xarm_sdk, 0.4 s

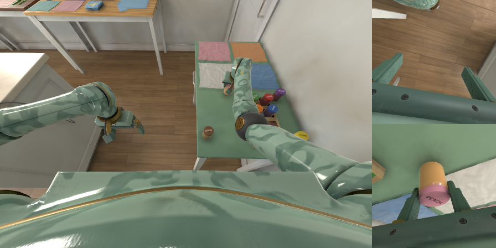R 650 -261 891, 41 -11 -91, 27 96 0, 48. L 322 242 964, 0 0 -100, -1 100 0, 110. Base. Head 0 62. Camera 107 0 1433, 47 0 -88, 0 -100 0
right.set_servo_cartesian([650.0, -261.3, 890.7, 179.9, 25.0, 164.6])
right.set_gripper_position(373)
left.set_servo_cartesian([321.7, 242.0, 963.9, 179.8, -0.2, -179.6])
left.set_gripper_position(850)
base.move(0.0, 0.0, 0.0)
head.move(0.0, 61.9)

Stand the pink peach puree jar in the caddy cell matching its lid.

right.set_servo_cartesian([638.0, -271.6, 953.2, 179.9, 25.1, 163.8])
right.set_gripper_position(296)
left.set_servo_cartesian([321.4, 242.1, 964.0, 179.8, -0.1, -179.6])
